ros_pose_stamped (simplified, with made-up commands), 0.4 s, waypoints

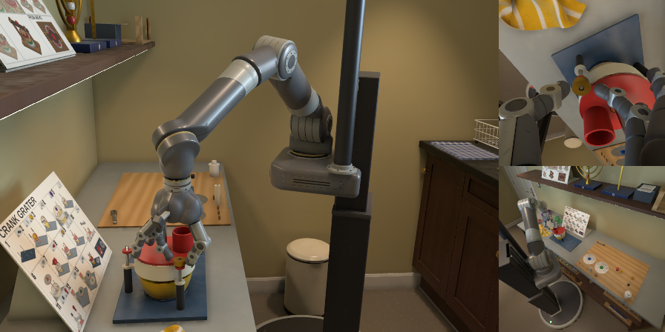R 271 614 159, 4 -11 -99, 99 -10 5, 35, tips 0 -30 176, 30 99 174, 0 29 178, -30 98 174. Base. Camera -135 1534 672, 24 -93 -28, -96 -26 3
pose: {position: {x: 0.2706, y: 0.6143, z: 0.1585}, orientation: {x: 0.741, y: 0.669, z: -0.023, w: 0.052}}
gripper: {position: 0.0355}
thumb: {thumb_x: 0.0000, thumb_y: -0.0298, thumb_z: 0.1757}
index: {index_x: 0.0303, index_y: 0.0994, index_z: 0.1736}
middle: {middle_x: 0.0000, middle_y: 0.0290, middle_z: 0.1779}
ring: {ring_x: -0.0303, ring_y: 0.0984, ring_z: 0.1743}
base: {forward: 0.0000, left: 0.0000, turn_left: 0.000}

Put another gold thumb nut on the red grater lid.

pose: {position: {x: 0.2643, y: 0.5874, z: 0.2147}, orientation: {x: 0.738, y: 0.673, z: -0.021, w: 0.048}}
gripper: {position: 0.0416}
thumb: {thumb_x: 0.0000, thumb_y: -0.0338, thumb_z: 0.1757}
index: {index_x: 0.0303, index_y: 0.1215, index_z: 0.1596}
middle: {middle_x: 0.0000, middle_y: 0.0312, middle_z: 0.1779}
ring: {ring_x: -0.0303, ring_y: 0.1192, ring_z: 0.1610}
base: {forward: 0.0001, left: 0.0000, turn_left: 0.000}
